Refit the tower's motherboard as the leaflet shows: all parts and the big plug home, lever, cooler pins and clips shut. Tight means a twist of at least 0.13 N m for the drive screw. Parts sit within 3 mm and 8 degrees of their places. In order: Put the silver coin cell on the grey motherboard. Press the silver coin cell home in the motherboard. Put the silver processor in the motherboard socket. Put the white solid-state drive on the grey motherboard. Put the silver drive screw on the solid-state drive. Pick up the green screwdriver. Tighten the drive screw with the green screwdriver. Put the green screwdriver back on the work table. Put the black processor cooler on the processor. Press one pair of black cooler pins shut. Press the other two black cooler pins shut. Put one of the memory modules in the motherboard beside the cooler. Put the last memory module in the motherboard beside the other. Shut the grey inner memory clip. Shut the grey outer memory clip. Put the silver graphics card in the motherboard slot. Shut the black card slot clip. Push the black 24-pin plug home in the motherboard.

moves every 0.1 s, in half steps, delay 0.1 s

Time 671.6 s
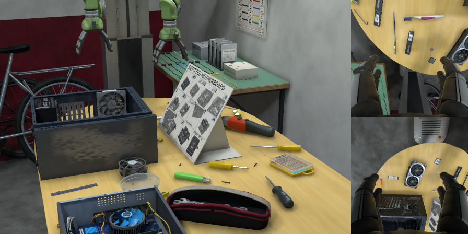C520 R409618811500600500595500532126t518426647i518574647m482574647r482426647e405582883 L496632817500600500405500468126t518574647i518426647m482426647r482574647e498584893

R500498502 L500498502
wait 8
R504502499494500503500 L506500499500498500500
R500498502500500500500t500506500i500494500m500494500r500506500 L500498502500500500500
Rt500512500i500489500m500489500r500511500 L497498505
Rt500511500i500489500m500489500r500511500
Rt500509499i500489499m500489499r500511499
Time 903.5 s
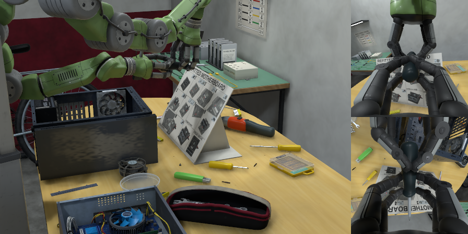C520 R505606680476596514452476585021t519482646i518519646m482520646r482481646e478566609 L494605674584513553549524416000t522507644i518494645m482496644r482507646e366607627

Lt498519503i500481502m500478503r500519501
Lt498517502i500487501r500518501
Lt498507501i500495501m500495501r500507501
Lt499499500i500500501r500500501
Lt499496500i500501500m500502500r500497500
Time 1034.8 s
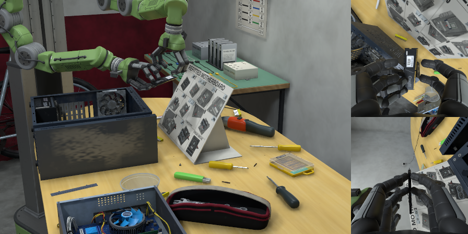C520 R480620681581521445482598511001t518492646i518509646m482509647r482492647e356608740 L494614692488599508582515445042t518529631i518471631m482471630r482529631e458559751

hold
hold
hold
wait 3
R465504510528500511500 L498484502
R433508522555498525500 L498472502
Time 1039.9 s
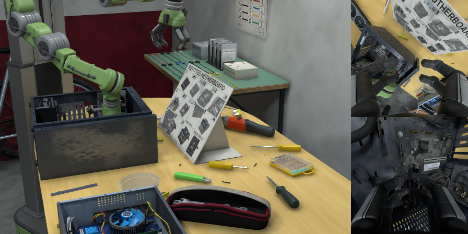C520 R437674697489590542476457587001t519492646i518509646m482509647r482492647e385594716 L494595692488599508582515445042t518529631i518471631m482471630r482529631e459544750

R495504509i499481491m499479490r499521489
R495504509i499481491m499479490r499521489
R493504507i499481491m499479490r499521489
R492502503i499481492m499479490r499521490
R490502502500500500500i499481492m499479490r499521490
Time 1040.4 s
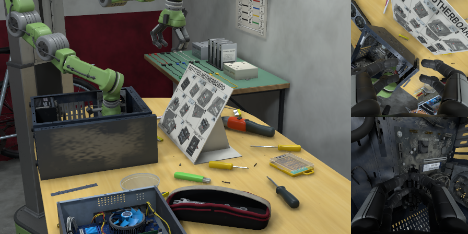C520 R437675698490590541476457587001t519492646i518509646m482509647r482492646e384594716 L494595692488599508582515445042t518529631i518471631m482471630r482529631e459544750

R488500500i499481491m499479490r499521490
R487502498i499481491m499479490r499521490
R490502500i499481491m499479490r499521490
Ri499481491m499479490r499521490
R492502501i499481491m499479490r499521490
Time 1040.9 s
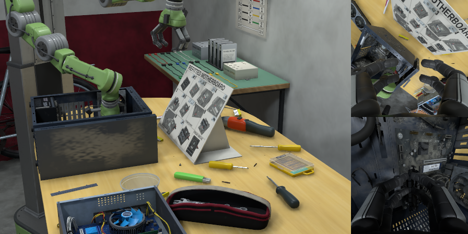C520 R436674697490590542475457587001t519492646i518509647m482509647r482492647e383595717 L495595692488599508582515445042t518529631i518471631m482471630r482529631e459544750

R496504503i499481491m499479490r499521490
R500504502i499481491m499479490r499521490
R500502502i499481491m499479490r499521490
Ri499481490m499479489r499521489
Ri499481490m499479489r499521489
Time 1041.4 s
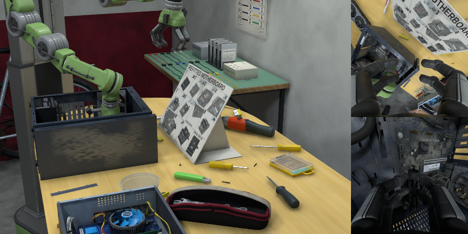C520 R436675697490590542476457587001t519492646i518509647m482509647r482492647e384594716 L494594692488599508582515444042t518529631i518471631m482471630r482529631e459545750

R498502502i499481491m499479490r499521490
Ri499481491m499479490r499521490
R498502502i499481491m499479490r499521490
R498498502i499481491m499479489r499521489
Ri499481491m499479489r499521489
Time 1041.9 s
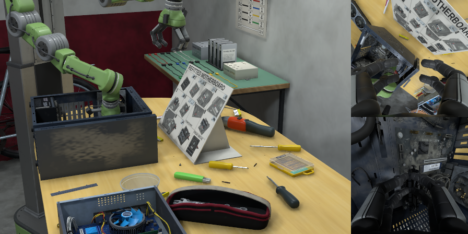C520 R436675697490590542476457587001t519492646i518509647m482509647r482492647e384594716 L494594692488599508582515444042t518529631i518471631m482471630r482529631e459544750

Ri499481491m499479489r499521489
Ri499481491m499479489r499521489
Rt500511495i499483492m499481491r499519491
Rt500505498i499492497m499491497r499509497
Rt500499500i500500501m500501500r500500501
Ri500501500r500499500
Rt500499499i500502499m500501499r500499499
Rt500498499i500502499m500502499r500498499
Rt500497500i500502500r500498500
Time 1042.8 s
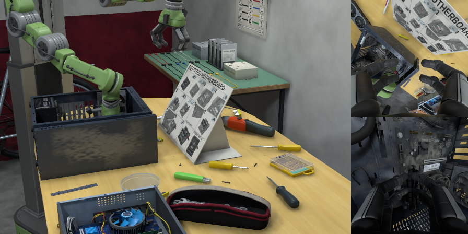C520 R436675697490590542476457587005t519490646i518511647m482511647r482490647e384594716 L494595692488599508582515445042t518529631i518471631m482471630r482529631e459544750

Rt500498500i500502500m500502500r500498500
Rt500500501r500498500
R498500502504500501500r500497500
R499502504511500504500
R499500504511498506500
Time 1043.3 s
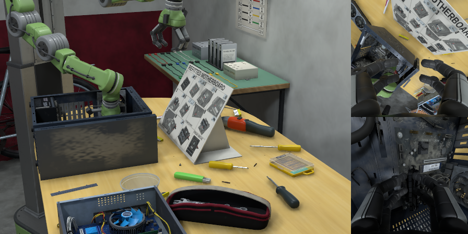C520 R436675697489590542476457587009t519488646i518513646m482513646r482488647e384594716 L494595692488599508582515445042t518529631i518471631m482471630r482529631e459544750

R499496504509498503500
R497492507504500501500m500502501
R495490509504500501500i500502501
R496490511504500501500
R496492511504500501500m500503501
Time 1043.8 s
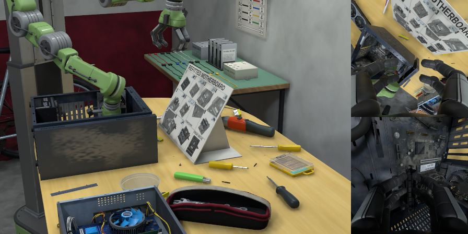C520 R436674698486586549476449583008t519489646i518512646m482512646r482486647e387592713 L495595692488599508582515445042t518529631i518471631m482471630r482529631e459544750

R495494509i500503501
R497494507i500501500m500501500
R499494506
Ri500499500m500499500
R498494502496500499500
